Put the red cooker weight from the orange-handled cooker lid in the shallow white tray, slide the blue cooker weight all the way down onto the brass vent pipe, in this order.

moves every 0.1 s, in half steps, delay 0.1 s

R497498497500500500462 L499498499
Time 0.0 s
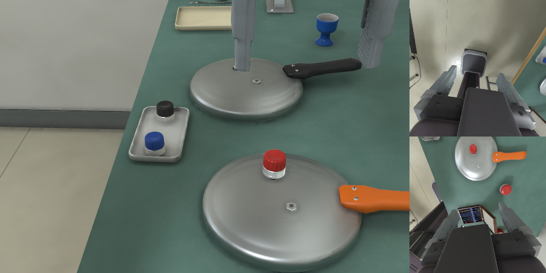C536 R519547340499600500600501501094e472441323 L386565398499600499600501501094e366454358

R497508509501504499500
R500524525504510499500
R502542544507518498500
R504560559508524497500
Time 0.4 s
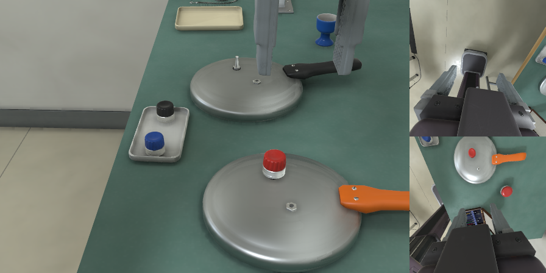C536 R519551344500600502600500496056e473443324 L386565398499600499600501501094e366454358

R504568571510528496500
R504570573513528496500
R502570572513528496500
R502574572513530496500
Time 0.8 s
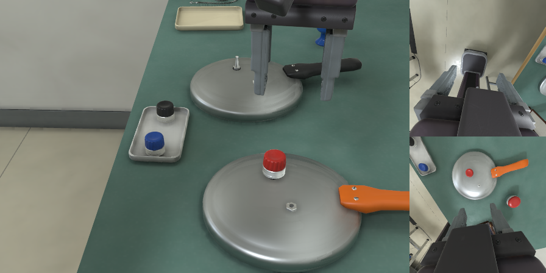C536 R521566359503600508597499475056e481451333 L386565398499600499600501501094e366454358

R504574568513530496500
R504576565513528496500
R504578557513526496500
R503580548510524496500
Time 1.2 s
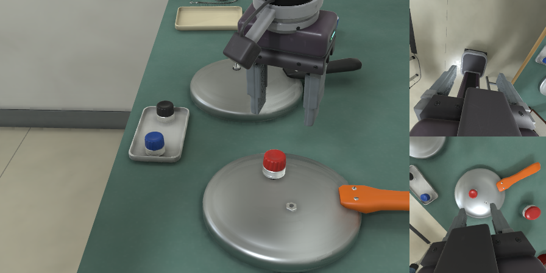C536 R522584374508599514589500455056e487464344 L386565398499600499600501501094e366454358

R502568533507516496500
R500548517506506497500
R499526507
R497508500
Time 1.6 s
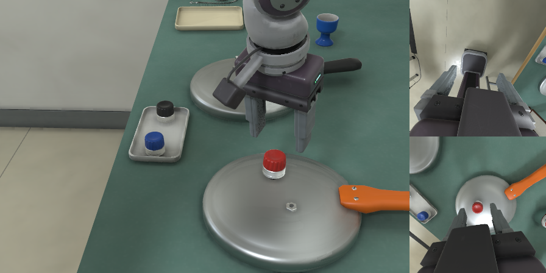C536 R522597380511598517584500446056e490477351 L386565398499600499600501501094e366454358

R499500499
hold
R499498499
hold
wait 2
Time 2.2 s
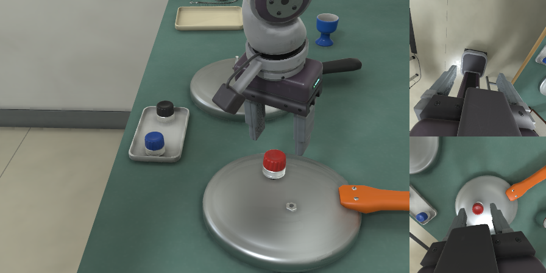C536 R522598380511598518585500447056e491479351 L386565398499600499600501501094e366454358

hold
R496496496
R496494496
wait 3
R496516496
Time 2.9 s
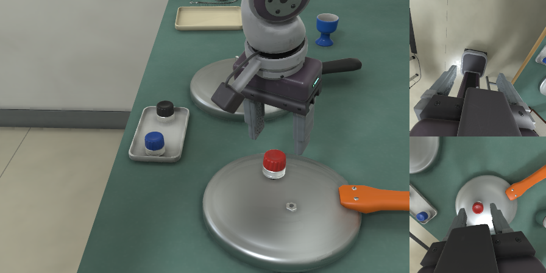C536 R522597380511598518585500447056e490478351 L386565398499600499600501501094e366454358

R493532496
R493538496
R496536499
R499530499
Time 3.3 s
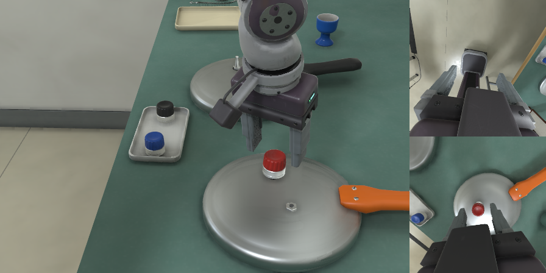C536 R521604380511598517585500447056e491484351 L386565398499600499600501501094e366454358

R499520499
R497510497
hold
hold
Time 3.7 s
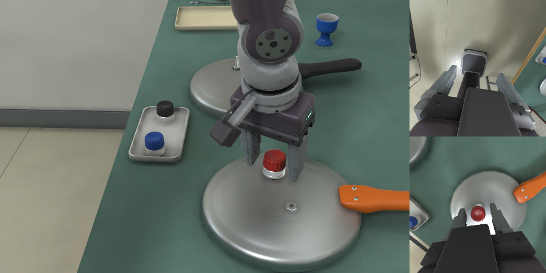C536 R521609380511598517584500447056e491489352 L386565398499600499600501501094e366454358

R497496497500500500460
R499498499500500500460
R499498499500500500460
R497498497500500500469
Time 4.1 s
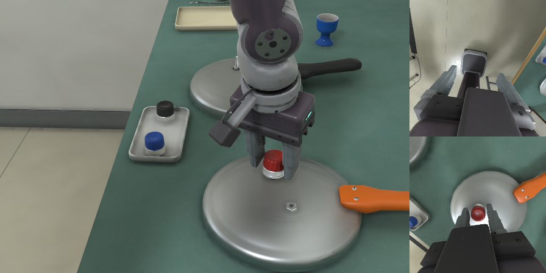C536 R521609380511598517584500447031e492489352 L386565398499600499600501501094e366454358

hold
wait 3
R499482499
R497466500
R492450503500496500500
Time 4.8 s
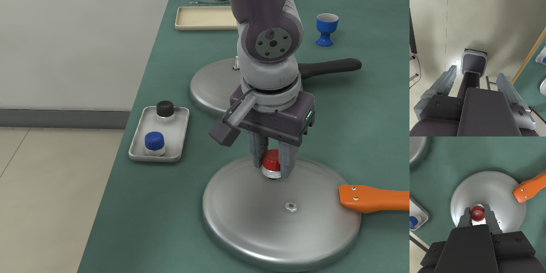C536 R521608380511598517585500447031e491488352 L386565398499600499600501501094e366454358

R482444510500492500500
R457454533500486500500
R430474555500480500500
R416490569500476500500
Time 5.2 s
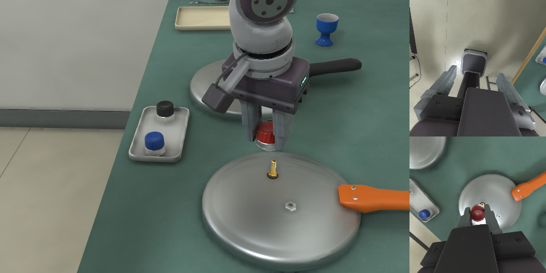C536 R517598384510598518588500452031e487478353 L386565398499600499600501501094e366454358

R416498572501476501500
R416502572501476501500
R416502572501474501500
R415502570501474501500
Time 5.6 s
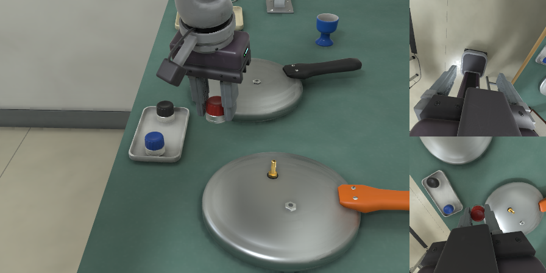C536 R499597399507598519595500468031e477477363 L386565398499600499600501501094e366454358

R416508569501476501500
R427526563501478501500
R438544552501480501500
R464546532
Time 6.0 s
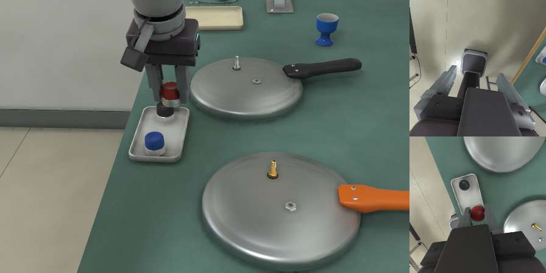C536 R482601413503598520599500485031e467482373 L386565398499600499600501501094e366454358

R485538513501496499500
R496520501 L499498496
R497506497
hold
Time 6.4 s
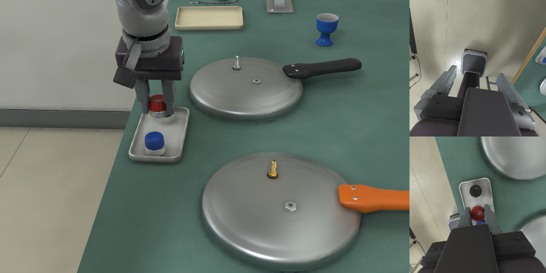C536 R477609418502598520600500491031e464490377 L386565398499600499600501501094e366454358

hold
hold
hold
hold
R500514500
